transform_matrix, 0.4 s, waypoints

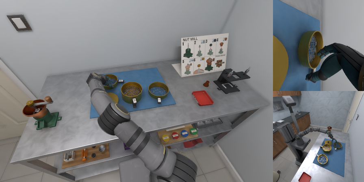R 669 179 69, 17 -59 -79, 96 27 0, 62, tips 13 2 104, 18 77 105, 4 77 105. Base. Head -13 46. Camera 18 142 648, 67 -16 -73, -23 -97 0
matrix: -0.213 0.962 0.169 0.669 0.759 0.271 -0.592 0.179 -0.615 0.002 -0.788 0.069; gripper: 0.062; thumb: 0.013 0.002 0.104; index: 0.018 0.077 0.105; middle: 0.004 0.077 0.105
base: 0.000 0.000 0.000
head: -0.228 0.811

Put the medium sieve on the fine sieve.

matrix: -0.577 0.684 0.446 0.677 0.541 0.729 -0.419 0.143 -0.612 -0.001 -0.791 0.076; gripper: 0.063; middle: 0.004 0.078 0.105
